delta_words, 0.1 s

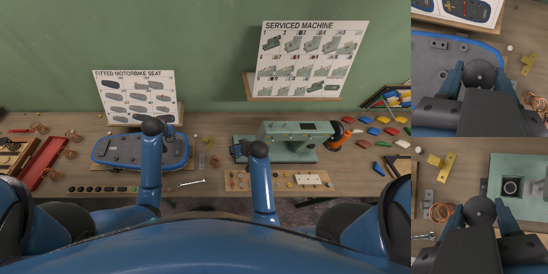R 170 704 370, -13 87 49, 97 0 26, 54. L -191 638 432, 0 87 50, 100 0 0, 55. Base. Head 0 58. Camera 858, 0 85 53, 100 0 0

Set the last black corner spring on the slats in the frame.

R right 0 close 10 L left 7 down 5 near 6 tipaway 0 close 9 B500500500
